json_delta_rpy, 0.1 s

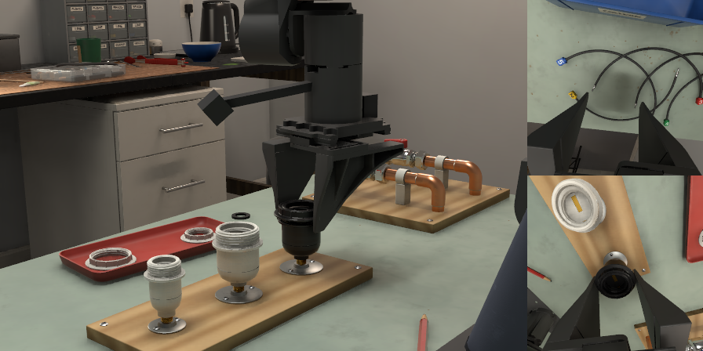R 305 -217 69, 0 0 -100, 98 -19 0, 53. L 399 296 113, -4 -1 -100, 6 100 -1, 75. Camera -159 357 288, 65 -73 -24, -75 -66 -2

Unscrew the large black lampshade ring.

{"right": {"position": {"x": -0.5, "y": -0.3, "z": 0.2}, "rotation": {"roll": -0.2, "pitch": 0.0, "yaw": 11.1}, "grip": 0.68}}
